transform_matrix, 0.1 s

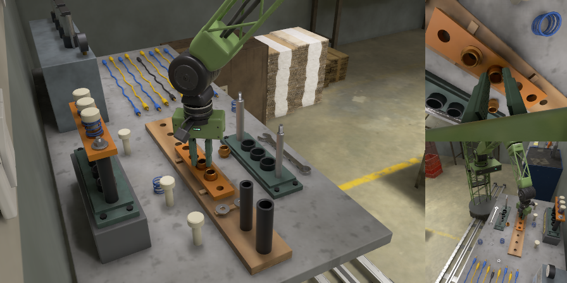R 979 -35 46, 0 0 -100, 98 19 0, 23. Base. Camera 660 679 600, 32 -79 -53, -94 -35 -4
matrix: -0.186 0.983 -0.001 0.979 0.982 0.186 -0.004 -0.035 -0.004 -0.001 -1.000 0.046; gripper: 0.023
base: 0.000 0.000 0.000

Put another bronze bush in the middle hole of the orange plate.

gripper: 0.034
